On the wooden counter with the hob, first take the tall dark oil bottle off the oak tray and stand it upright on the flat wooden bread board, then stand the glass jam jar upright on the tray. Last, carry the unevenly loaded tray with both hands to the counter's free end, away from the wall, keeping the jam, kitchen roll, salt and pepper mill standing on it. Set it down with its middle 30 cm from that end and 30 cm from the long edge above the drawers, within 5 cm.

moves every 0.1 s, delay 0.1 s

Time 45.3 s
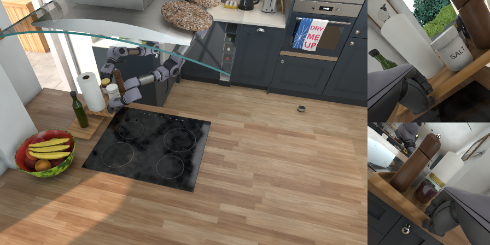C544 R369779635490594467477465409003t515536624i521553626m505554625r488556622l471550609e440755722 L392779564473596505594527479003t515463624i521446625m505445626r488443622l471450609e480732613

B494517500
B492521500
B491525501
B490528501
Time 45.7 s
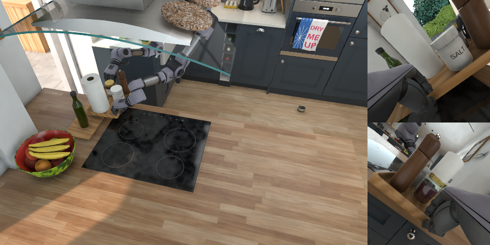C544 R377779632490594467477465409003t515536624i521553626m505554625r488556622l471550609e447755719 L400779560473596505594527479003t515463624i521446625m505445626r488443622l471450609e487732609

B489532501
B487535500
B486538501
B485541501
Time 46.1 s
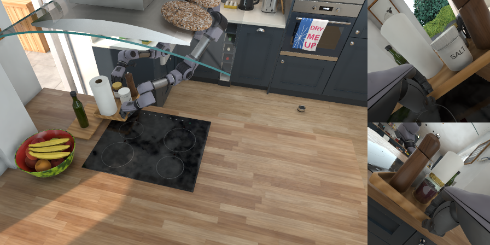C544 R389779626490594467477465409003t515536624i521553626m505554625r488556622l471550609e460755713 L412779554473596505594527479003t515463624i521446625m505445626r488443622l471450609e501732603

B484544501
B483547501
B482549501
B481552501
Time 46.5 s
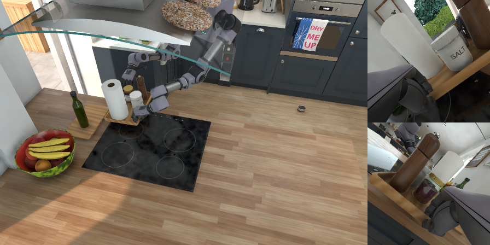C544 R411779615490594467477465409003t515536624i521553626m505554625r488555622l471550609e479755704 L434779544473596505594527479003t515463624i521446625m505445626r488443622l471450609e520732594

B481554501
B480558501
B479559501
B478560501
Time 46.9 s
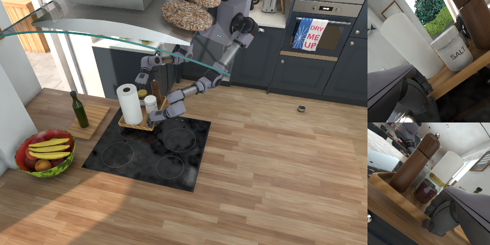C544 R432779605490594467478465409003t515536624i521553626m505554625r488555622l471550609e502755693 L455779534473596505594527480003t515463624i521446625m505445626r488443622l471450609e543732584

B477563501
B477564502
B476565502
B475568501
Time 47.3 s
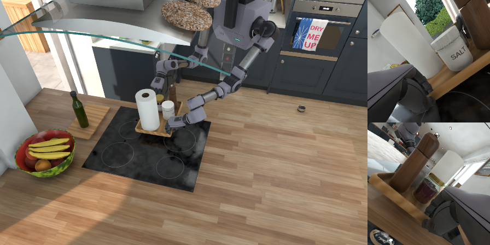C544 R462779591490594467478465409003t515536624i521553626m505554625r488555622l471550609e528755681 L485779520473596505594527480003t515463624i521446625m505445626r488443622l471450609e570732572

Rm500491495r501492496 B476567501
Lt505474489i499514494r500507497 B475569501
B475570502
B475570502
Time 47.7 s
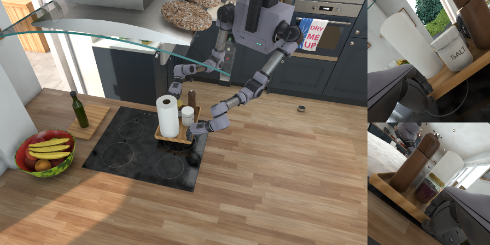C544 R492779577490594467478465409003t515535624i521553626m505554625r489555622l471550609e558755667 L516779507473596505594527481003t515463624i521446625m505445626r488443622l471450609e600732558

B475570501
B475569501
B474570501
B474570502
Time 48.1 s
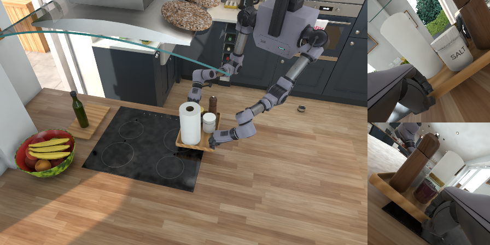C544 R522779564490594467479465409003t515535624i521553626m505554625r489555622l471550609e588755654 L546779493473596505594527481003t515463624i521446625m505445626r488443622l471450609e630732545

B475570502
B476568501
B476568501
B476566501
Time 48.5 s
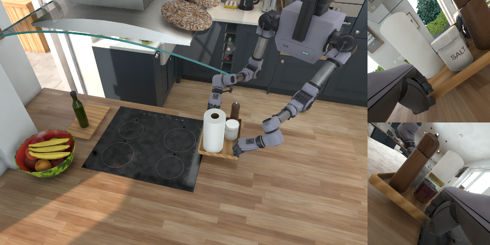C544 R552779550490594467479465409003t515535624i521553626m505554625r489555622l471550609e618755640 L577779479473596505594527481003t515463624i521446625m505445626r488443622l471450609e661732532

B476565501
B477564501
B478562502
B478561502
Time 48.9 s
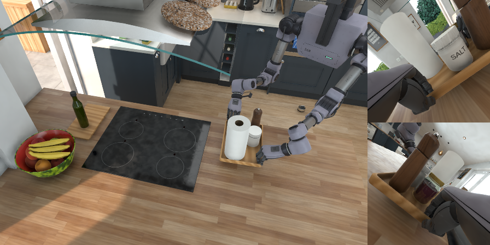C544 R580779537491594467480465408003t515535624i521553626m505554625r489555622l471550609e646755628 L605779467473596504594527482003t515463624i521446625m505445626r488443622l471450609e689732519

B479558501
B480556501
B481553501
B482550501
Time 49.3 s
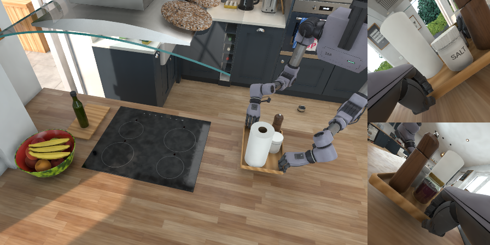C544 R603779527491594467480465408003t515535624i521553626m505554625r489555622l471550609e671755617 L628779457473596504595527482003t515463624i521446625m505445626r488443622l471450609e715732508

B483547501
B483545501
B484542501
B486538501
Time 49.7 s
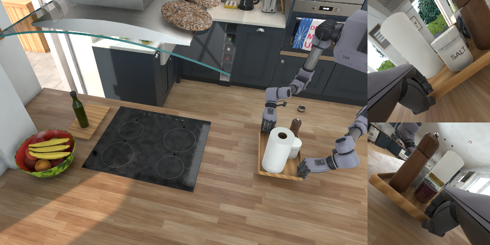C544 R624779518491594467480465408003t515535624i521553626m505554625r489555622l471550609e692755608 L649779448473596504595527482003t515463624i521446625m505445626r488443622l471450609e736732500

B488535501
B489532500
B490529500
B490524501
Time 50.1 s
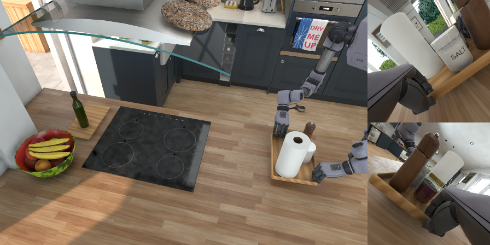C544 R641779510491594467480465408003t515535624i521553626m505554625r489555622l471550609e707755601 L667779440473596504595527483003t515463624i521446625m505445626r488443622l471450609e752732493

B490520501
Lt505475489m500512493r501508496 B491517500
B492513500
B495509500
